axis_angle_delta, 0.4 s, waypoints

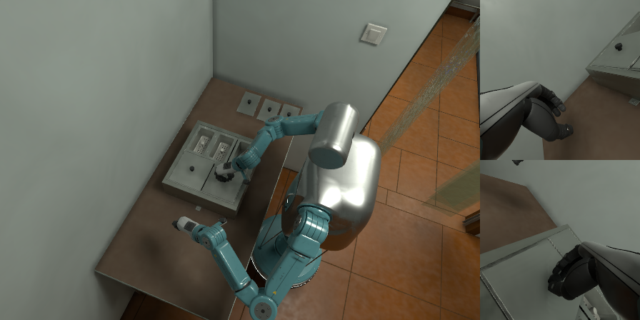R 442 35 155, -2 -4 -100, 97 22 -3, 14, tips 15 30 124, 22 60 125, 4 58 126. L 491 332 208, 20 -3 -98, -97 14 -20, 28, tips 15 -25 125, 22 -69 125, 4 -69 126. Base. Camera 227 656 1426, 12 -50 -86, -93 -35 7

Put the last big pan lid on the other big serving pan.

right position: 0.3 0.4 -0.2; rotation: 0.77 -0.63 0.02 1.2; gripper: 0.1; thumb: 0.2 1.4 -0.4; index: -0.1 -1.0 -0.3; middle: 0.0 -0.4 -0.2
left position: 0.0 0.0 0.0; gripper: 2.9; thumb: 0.0 0.0 0.0; index: 0.0 -0.1 0.0; middle: -0.1 0.0 0.0
base: -0.1 0.0 0.0
